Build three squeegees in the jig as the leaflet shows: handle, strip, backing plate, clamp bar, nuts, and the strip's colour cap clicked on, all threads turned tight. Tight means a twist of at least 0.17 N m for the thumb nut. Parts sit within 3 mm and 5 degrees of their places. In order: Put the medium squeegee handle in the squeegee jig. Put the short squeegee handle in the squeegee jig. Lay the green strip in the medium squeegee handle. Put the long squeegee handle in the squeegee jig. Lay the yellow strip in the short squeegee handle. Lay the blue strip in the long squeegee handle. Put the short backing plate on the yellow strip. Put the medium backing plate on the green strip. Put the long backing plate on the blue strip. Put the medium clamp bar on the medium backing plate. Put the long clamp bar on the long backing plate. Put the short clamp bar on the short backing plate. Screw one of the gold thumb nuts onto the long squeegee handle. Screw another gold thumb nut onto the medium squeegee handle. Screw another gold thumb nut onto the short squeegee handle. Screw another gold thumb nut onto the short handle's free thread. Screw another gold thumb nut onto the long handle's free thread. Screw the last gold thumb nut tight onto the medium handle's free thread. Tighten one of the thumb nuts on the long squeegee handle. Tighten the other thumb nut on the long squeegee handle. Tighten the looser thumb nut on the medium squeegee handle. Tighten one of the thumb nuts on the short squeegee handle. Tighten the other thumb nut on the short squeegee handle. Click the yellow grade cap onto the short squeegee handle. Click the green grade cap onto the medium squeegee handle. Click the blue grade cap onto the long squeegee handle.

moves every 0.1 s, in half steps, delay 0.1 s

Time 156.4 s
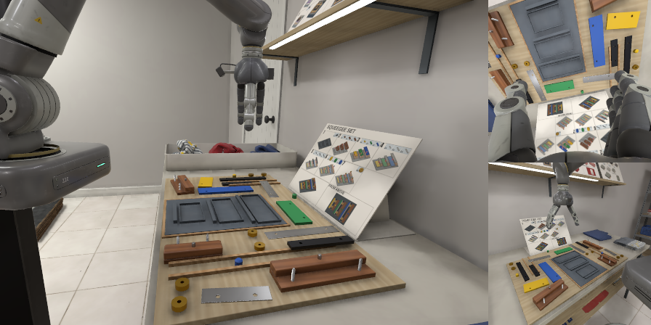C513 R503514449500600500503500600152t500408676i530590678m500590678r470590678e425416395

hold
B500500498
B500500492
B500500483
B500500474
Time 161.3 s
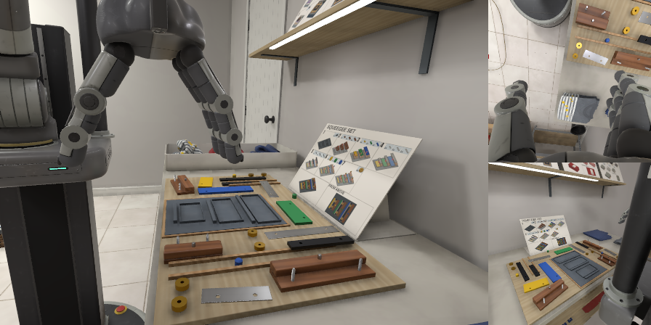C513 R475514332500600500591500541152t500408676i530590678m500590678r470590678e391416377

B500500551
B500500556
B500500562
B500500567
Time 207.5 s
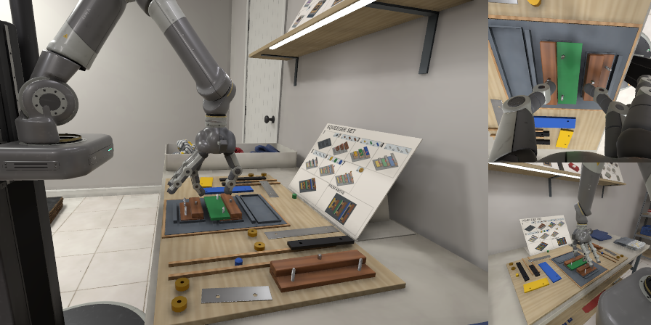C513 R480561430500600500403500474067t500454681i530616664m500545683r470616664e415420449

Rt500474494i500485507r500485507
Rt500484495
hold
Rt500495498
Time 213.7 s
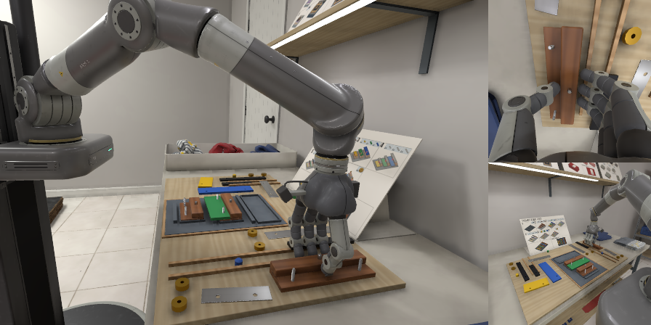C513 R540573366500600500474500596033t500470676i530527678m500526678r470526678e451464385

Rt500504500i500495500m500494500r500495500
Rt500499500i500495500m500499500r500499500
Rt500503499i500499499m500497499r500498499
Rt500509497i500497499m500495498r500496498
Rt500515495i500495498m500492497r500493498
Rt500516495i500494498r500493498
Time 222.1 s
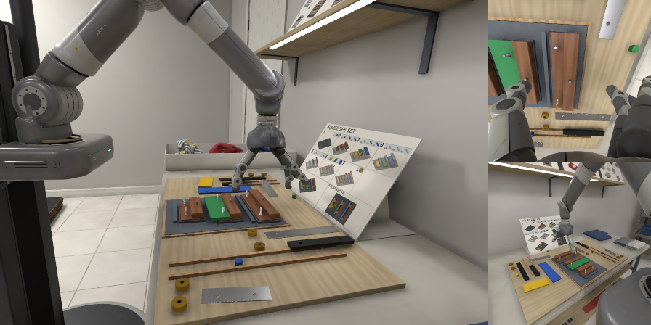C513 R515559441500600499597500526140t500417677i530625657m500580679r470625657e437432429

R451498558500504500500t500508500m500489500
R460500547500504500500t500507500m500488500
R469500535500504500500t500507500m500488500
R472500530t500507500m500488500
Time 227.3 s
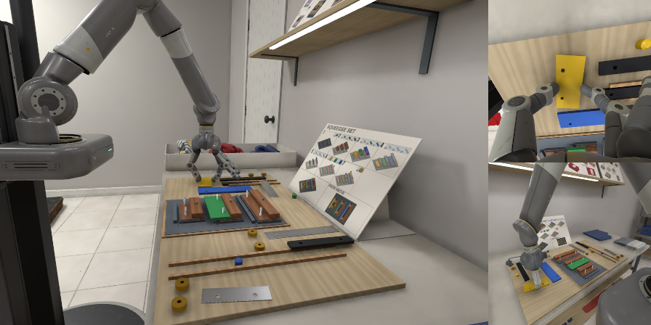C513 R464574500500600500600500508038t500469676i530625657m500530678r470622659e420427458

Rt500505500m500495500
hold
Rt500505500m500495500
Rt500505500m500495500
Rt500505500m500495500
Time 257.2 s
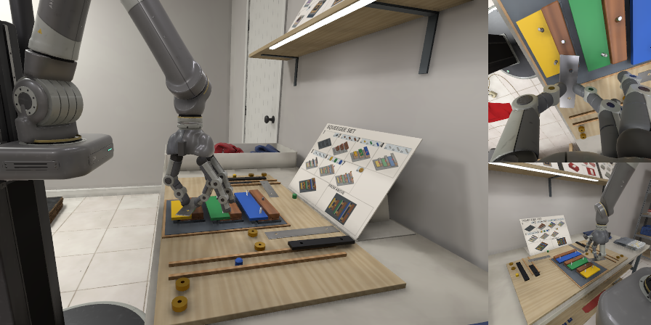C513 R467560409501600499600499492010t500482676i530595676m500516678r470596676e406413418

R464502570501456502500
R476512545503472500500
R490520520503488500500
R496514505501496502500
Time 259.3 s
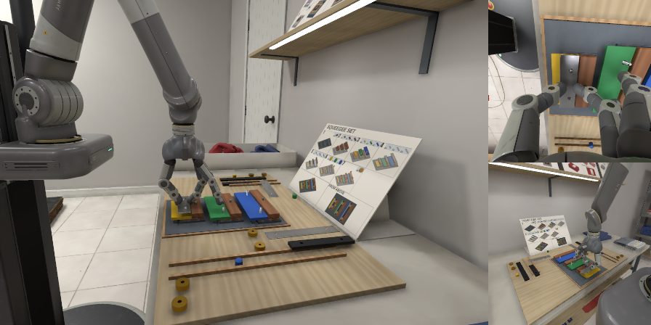C513 R459567424500600501596500527010t500482676i530595676m500516678r470596676e407414421

Rt500507497r500499500
Rt500505498i500508496m500491496r500507496
Rt500500499i500517491m500498498r500520488
Rt500497500i500528482m500503500r500522486
Rt500497500m500504500r500519487
R500500500t500497500i500513489r500512491
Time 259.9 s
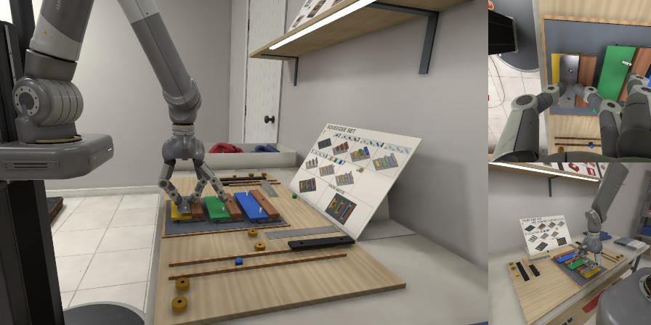C513 R459567424500600501596500527011t500481675i530612668m500516678r470611667e407414421

Rr500508494
Rt500499500i500504496
Ri500503497
Ri500503497
Ri500503497
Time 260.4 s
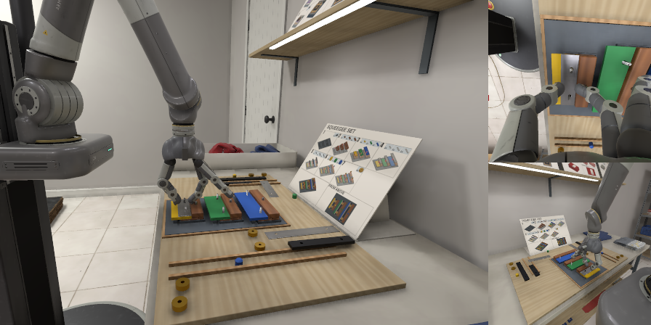C513 R459567424500600501596500527018t500479676i530620661m500520678r470625657e407414421

Ri500503497
Ri500503497
Ri500503497
Ri500506494
R500498500t500498500i500507494m500501500
R501486502500502500500
R506474505500508500500i500504497
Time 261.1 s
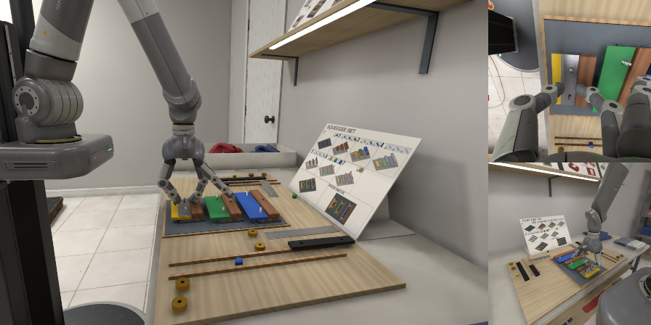C513 R459566424499600501596500527019t500478676i530621661m500520678r470624657e407414421

R521478519500530500500i500503497
R537488535500552500500
R547496545498566501500
R554498550498574501500
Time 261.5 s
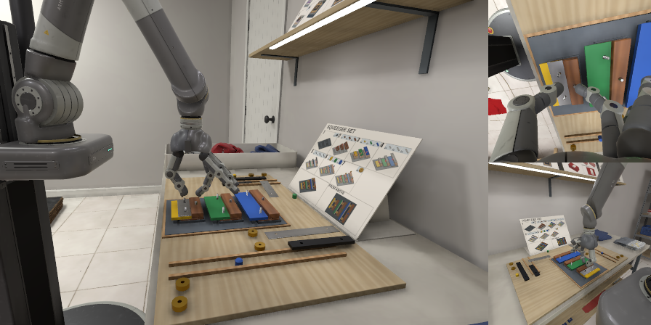C513 R465562430500600501600500498020t500477676i530624657m500520678r470624657e406413423

R555500552498576501500
R555500552499576498500
R555500552499576498500
R552500551500578500500e533520533
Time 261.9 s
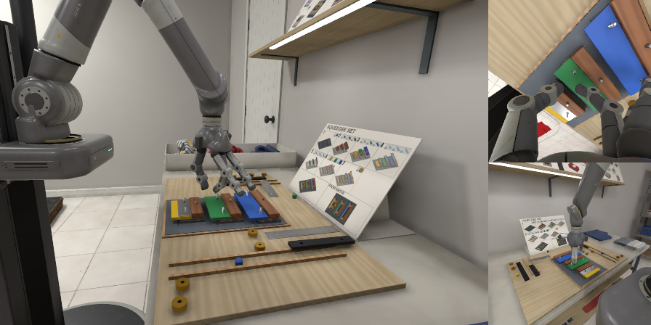C513 R477562441499600499582500443020t500477676i530625657m500520678r470624657e414417431

R554500550500578500500e533522533
R555500549500576500500
R555500552500576500500
R555500552500576500500
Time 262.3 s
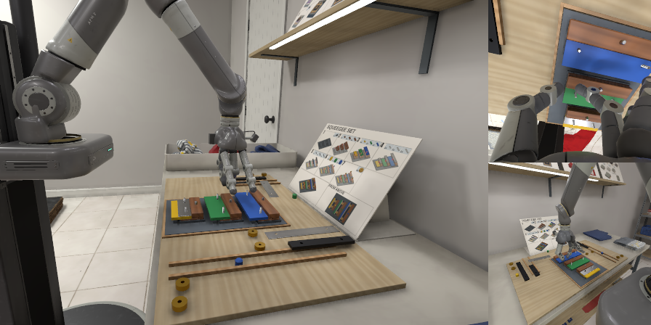C513 R489562453498600500535501406020t500477676i530625657m500520678r470624657e422422439

R555500552500576500500
R554500550500576500500
R554500550500576500500
R554498550501576502500
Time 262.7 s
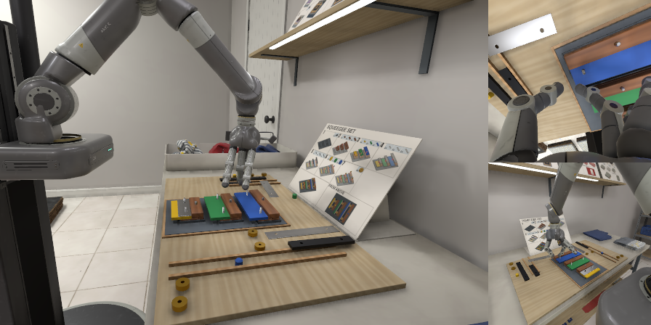C513 R501562464497600501476500403020t500477676i530625657m500520678r470624657e428429449

R554498550503576500500
R556500551502576499500
R554500550500576500500
R552500548500574500500
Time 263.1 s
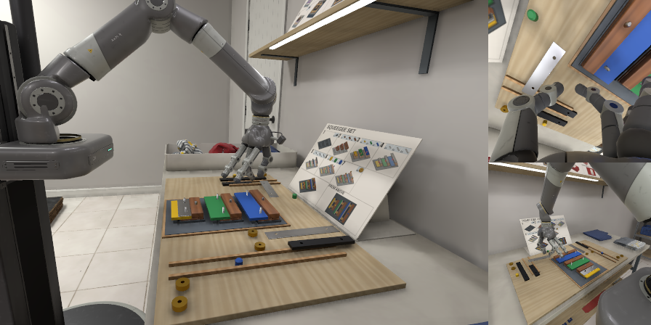C513 R513562476497600503426500433020t500477676i530625657m500520678r470624657e433437460

R550502545502570499500
R542502541503560498500e516536525
R526512526502538499500
R511520509502518499500
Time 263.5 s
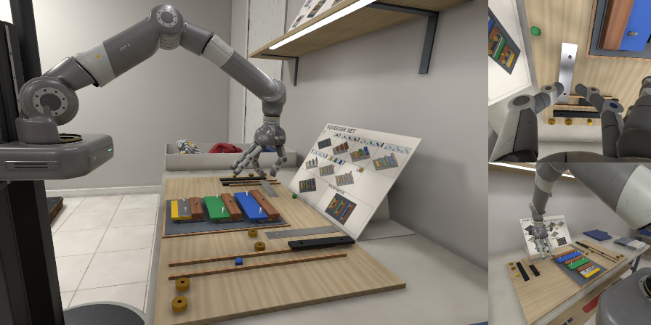C513 R523563486499600505403500477020t500477676i530625657m500520678r470624657e437447469

R504514502
hold
hold
R500500500500500500500
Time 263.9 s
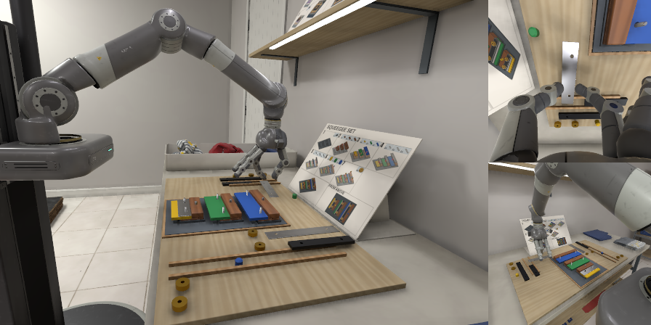C513 R524565486499600506402500481020t500477676i530625657m500520678r470624657e439449470

hold
hold
hold
R500512500
R501526502
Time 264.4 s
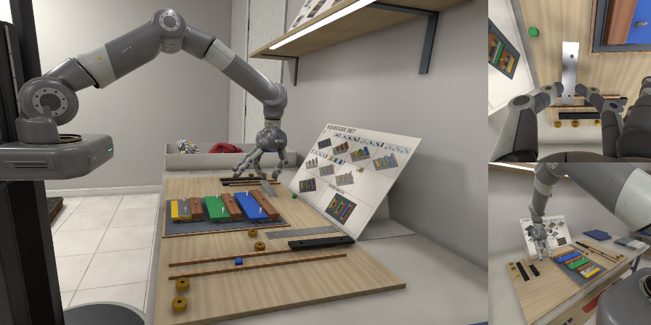C513 R524565486499600505402500482020t500477676i530625657m500520678r470624657e439450470

R501534502
R501532502
R500526500
R500520500
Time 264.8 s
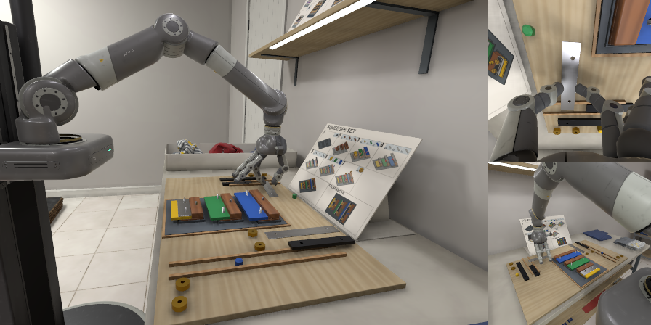C513 R525572487499600505402500482020t500477676i530625657m500520678r470624657e441453471

R500512500
hold
hold
Rt500504500m500496500
Rm500495500
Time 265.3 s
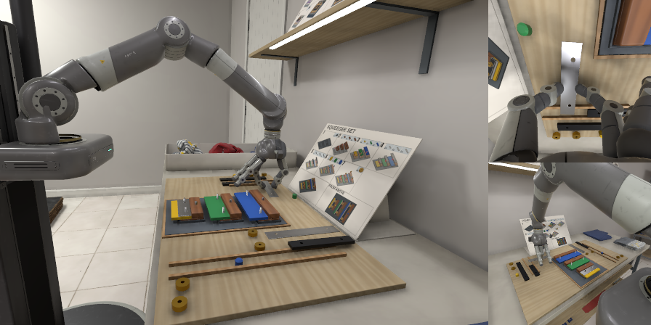C513 R525574487499600505402500482020t500477676i530625657m500521678r470624657e441454471

Rt500504500m500495500
Rt500504500m500494500
Rt500504500m500494500
Rt500504500m500494499
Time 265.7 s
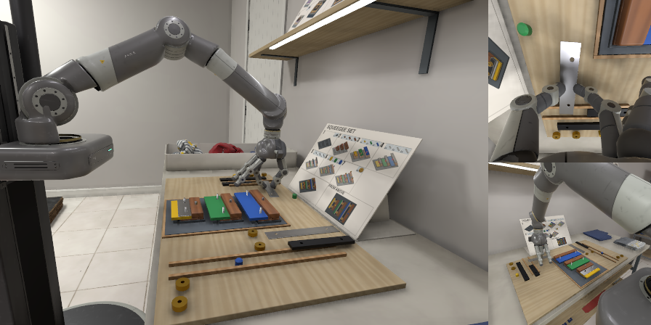C513 R525574487499600505402500482012t500481676i530625657m500516678r470624657e441454471

Rt500499500m500493499
Rt500502499m500496498
Rt500505498i500497503m500492497r500499501
Rt500509497i500493506m500489495r500495505
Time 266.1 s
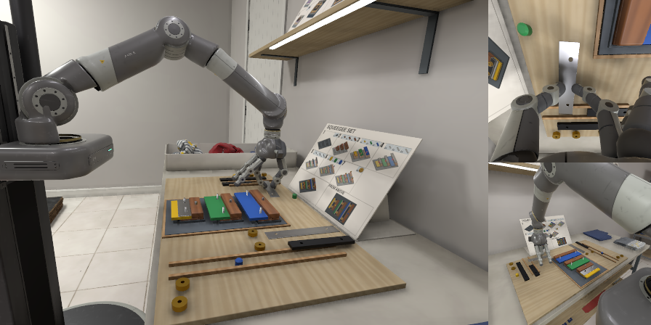C513 R525574487499600505402500482010t500480676i530625657m500514679r470624657e441454471

Rt500509497i500493506m500487495r500491508
Ri500492506
Ri500492506r500492506
Ri500492506r500492506
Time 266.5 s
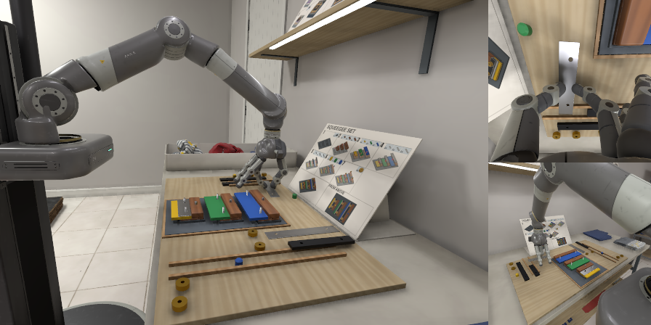C513 R525574487499600505402500482010t500481676i530616664m500514678r470616664e441454471

Ri500492505r500492505
Ri500492505r500493505
Ri500492505
R500500500i500492505r500496502
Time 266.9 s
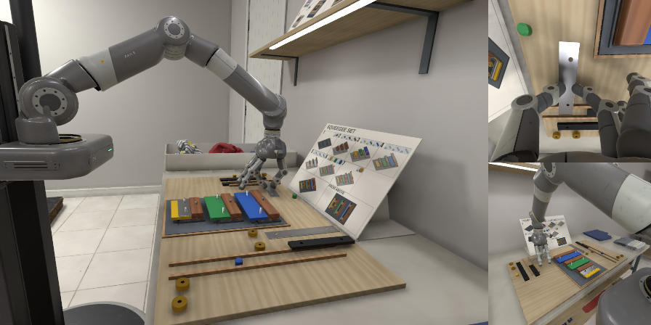C513 R525574487499600505402500482010t500481676i530607670m500514678r470608670e441454471

R500492500i500493504r500501500
R500482500
R500460500500500500500r500498501
R498442497498496501500
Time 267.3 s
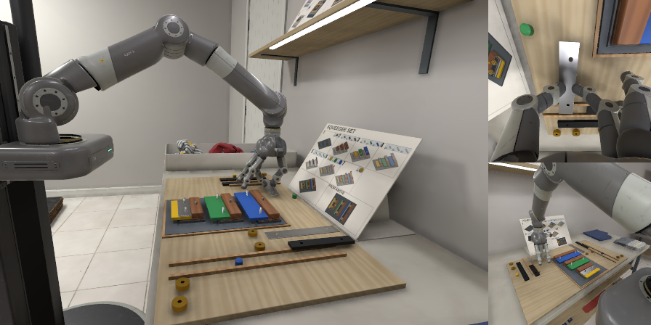C513 R525571487499600505402500482010t500481676i530599675m500514679r470607671e441453471

R489442485498476501500i500498501
R480456472500454500500r500496502
R475474462500440500500
R469490458500434500500
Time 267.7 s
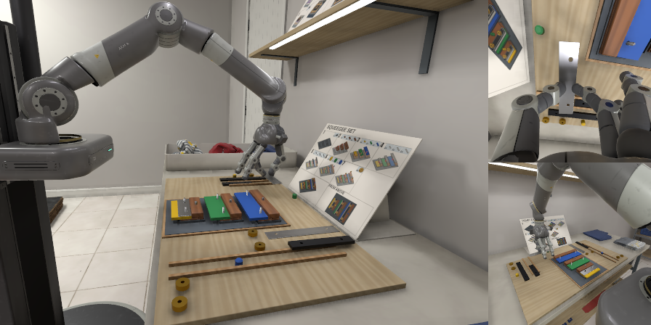C513 R522560482498600505409500458010t500481676i530598675m500514679r470602673e437446467

R468500459497432500500i500499500r500497501
R469500458497430500500
R469500458500430500500i500499500r500497501
R469500458500430500500i500498501r500496501
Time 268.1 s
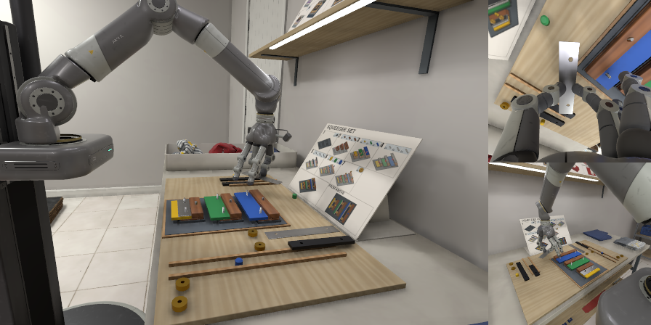C513 R515560473497600502443500418009t500481676i530596676m500514679r470598675e435439459

R469498458499430498500e491472457
R469498461499432498500
R468500459500432500500
R468500459498432501500
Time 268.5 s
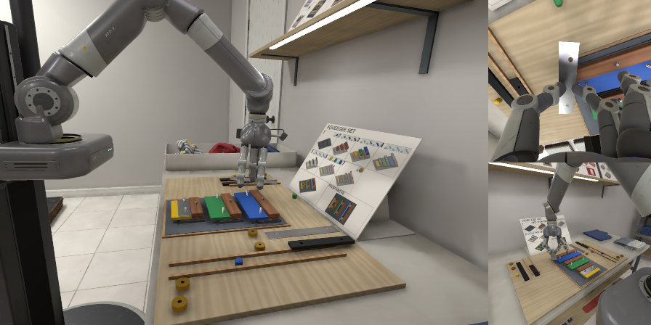C513 R508560464498600500494500400009t500481676i530595677m500514679r470594676e432432450

R469498458500432500500
R469500458500432500500
R469500458500432500500
R469500458500430500500
